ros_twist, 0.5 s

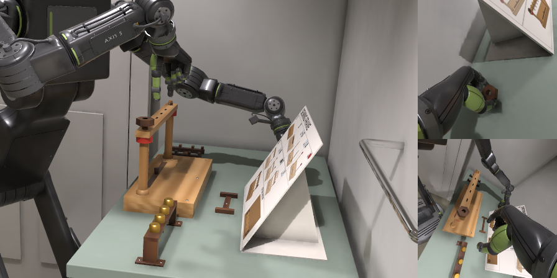R 432 -8 321, -1 0 -100, -28 96 0, 37, tips 15 11 124, 15 82 125, 6 44 74, -10 40 66, -22 39 60. L 510 512 17, 0 0 -100, -95 32 0, 21, tips 15 -22 124, 15 -71 125, 6 -44 67, -9 -40 60, -21 -39 54. Base. Camera 1242 -960 547, -56 79 -25, 80 59 7

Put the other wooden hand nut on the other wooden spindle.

right_twist: {linear: {x: 0.000, y: 0.000, z: 0.000}, angular: {x: 0.00, y: 0.00, z: 0.00}}
right_gripper: {position: 0.037}
right_thumb: {thumb_x: 0.000, thumb_y: 0.000, thumb_z: 0.000}
right_index: {index_x: 0.000, index_y: 0.000, index_z: 0.000}
right_middle: {middle_x: 0.000, middle_y: 0.000, middle_z: 0.000}
right_ring: {ring_x: 0.000, ring_y: 0.000, ring_z: 0.000}
right_little: {little_x: 0.000, little_y: 0.000, little_z: 0.000}
left_twist: {linear: {x: 0.002, y: -0.002, z: 0.058}, angular: {x: 0.00, y: 0.00, z: 0.00}}
left_gripper: {position: 0.006}
left_thumb: {thumb_x: 0.000, thumb_y: 0.000, thumb_z: 0.000}
left_index: {index_x: 0.000, index_y: 0.000, index_z: 0.000}
left_middle: {middle_x: 0.000, middle_y: 0.000, middle_z: -0.005}
left_ring: {ring_x: -0.001, ring_y: -0.003, ring_z: -0.005}
left_little: {little_x: -0.001, little_y: -0.002, little_z: -0.005}
cmd_vel: {linear: {x: 0.000, y: 0.000}, angular: {z: 0.000}}
